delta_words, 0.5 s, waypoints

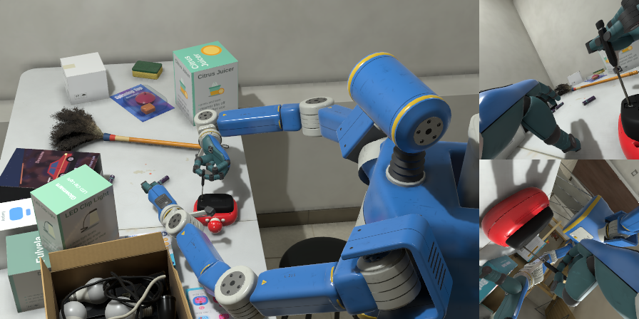R -98 1224 1539, -51 -1 -86, 86 0 -51, 0, tips 16 38 105, 19 54 108, 7 45 63. L -210 1312 1537, -14 76 64, 60 58 -55, 85, tips 15 3 124, 21 -97 125, 4 -97 125. Base. Camera 1363, 0 60 80, 100 0 0

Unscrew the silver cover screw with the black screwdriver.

R left 1 down 4 ccw 7 open 1t506520489i506479481m500500501 L left 1 down 1 tipaway 0 open 1t500500500i500500500m500500500 B500500500
